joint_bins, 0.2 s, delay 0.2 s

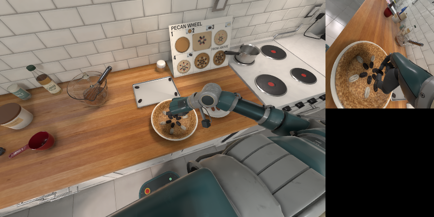R joints -22 66 1 130 72 -52 -39, 361 -219 61, 18 -7 -98, 40 91 1, 4, tips 18 33 106, 18 60 107, 7 45 64, -10 43 57, -22 41 52. Torso joints 819. Base. Head -24 58. Camera 114 -34 615, 48 -21 -85, -41 -91 0

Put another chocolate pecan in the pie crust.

128 124 113 122 126 134 107 1 128 128 128 128 128 128 128 128 128 128 128 128 128 128 128 128 128 128 128 128 128
